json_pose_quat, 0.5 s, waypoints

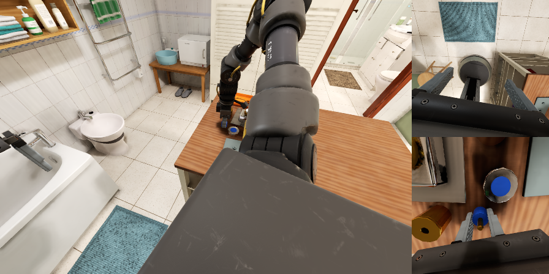R 322 -636 22, 0 0 -100, -38 92 0, 29. L 457 9 285, 0 0 -100, 0 -100 0, 110. Base. Head -59 46. Camera 92 -70 543, 36 -60 -72, -86 -52 0
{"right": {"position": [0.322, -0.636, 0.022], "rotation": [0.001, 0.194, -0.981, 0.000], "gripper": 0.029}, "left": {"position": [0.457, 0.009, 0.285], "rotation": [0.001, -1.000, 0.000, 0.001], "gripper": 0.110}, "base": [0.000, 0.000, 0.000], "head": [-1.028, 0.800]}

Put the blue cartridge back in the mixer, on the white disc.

{"right": {"position": [0.266, -0.702, 0.120], "rotation": [0.001, 0.194, -0.981, 0.001], "gripper": 0.000}, "left": {"position": [0.457, 0.010, 0.285]}}
